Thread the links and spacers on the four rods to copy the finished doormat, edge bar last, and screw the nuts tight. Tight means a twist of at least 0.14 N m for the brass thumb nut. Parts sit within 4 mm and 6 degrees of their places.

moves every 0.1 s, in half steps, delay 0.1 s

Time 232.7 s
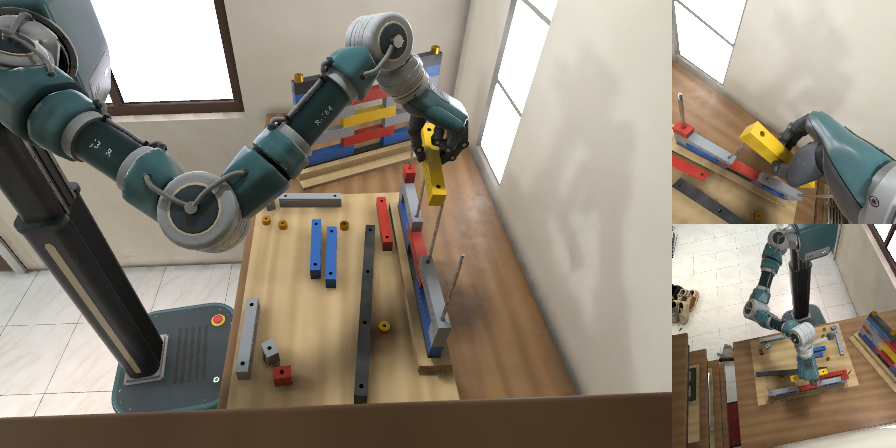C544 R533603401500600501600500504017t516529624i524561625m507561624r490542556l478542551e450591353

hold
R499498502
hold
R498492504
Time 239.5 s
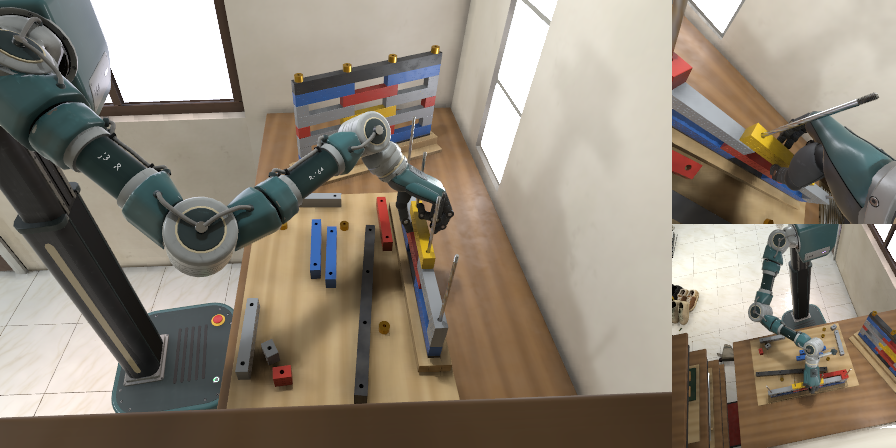C544 R533644402506597478600494501033t515523624i524570625m507571625r490540564l479538557e444605355

R500464500526496507500r500500502l500500501
R488456500529496509500
R462458499526498507500l500501501
R431468496518498505500
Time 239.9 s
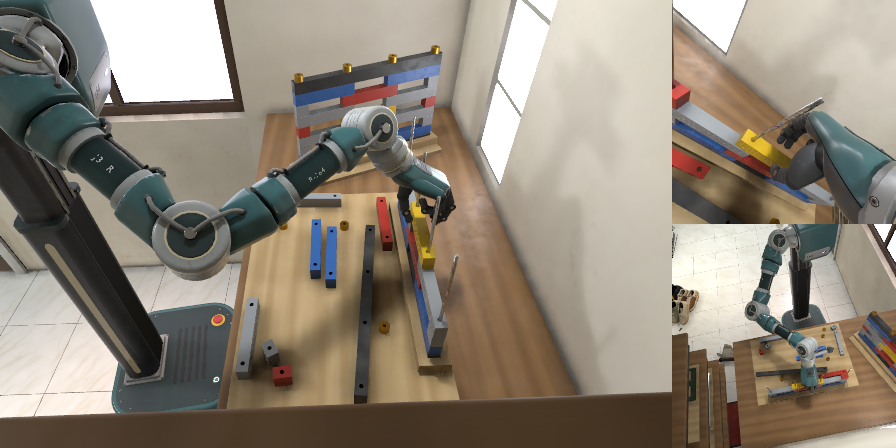C544 R530637402501600496600499503033t515523624i524571625m507571626r490540566l479538558e442603350

R404480488l500501501e452496434
R401492480504494502500
R423500474503484504500
R448504469505474507500
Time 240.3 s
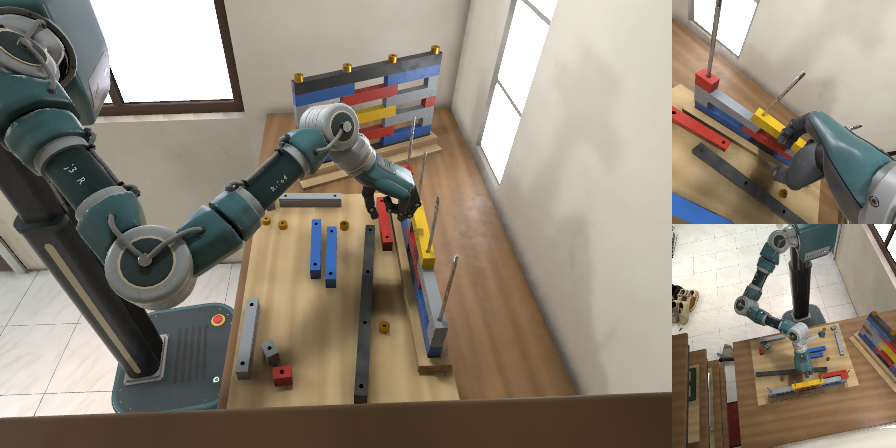C544 R512634399500600501600500508033t515523624i524571625m507571626r490540566l478539559e431602337

R462506465506466510500
R465510460506462510500
R465510456509460509500
R464512450509462509500
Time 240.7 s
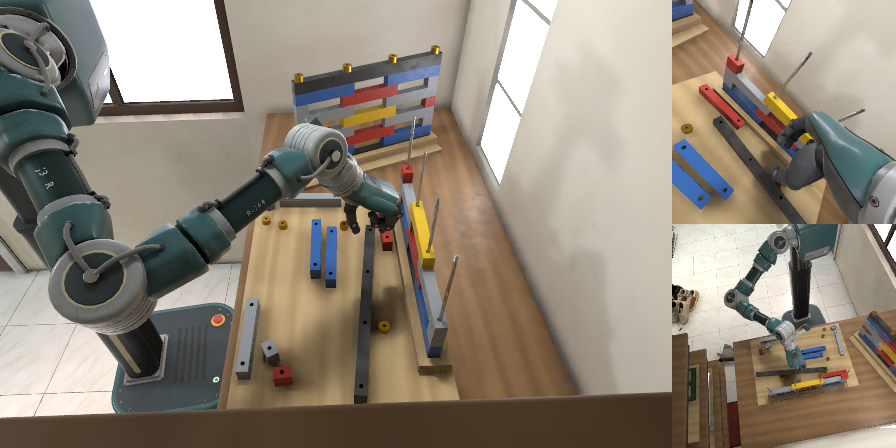C544 R505636391493600504594505534033t515523624i524571625m507571626r490540566l478539559e423596326

R462512449509462509500
R463512452507462508500
R463510452507462508500
R463510452509462509500
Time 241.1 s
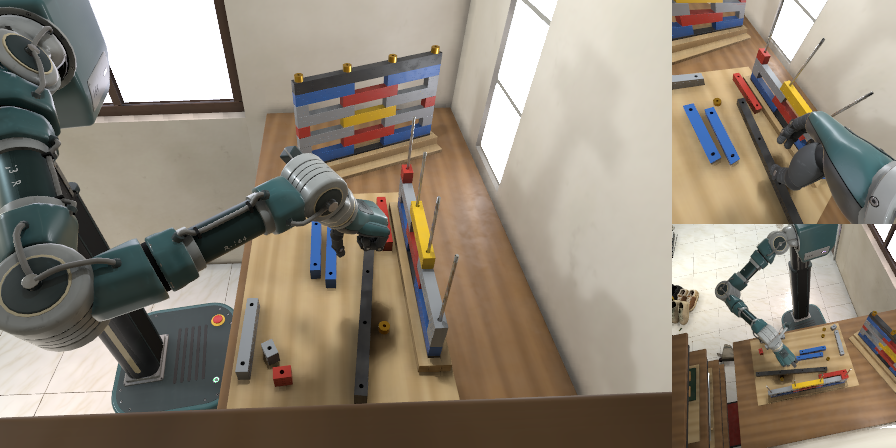C544 R497639380485599506581508558033t515523624i524571625m507571626r490540566l478539559e415590319

R464510450509460509500
R463512452507460508500
R463512452507460508500
R463512452509462509500
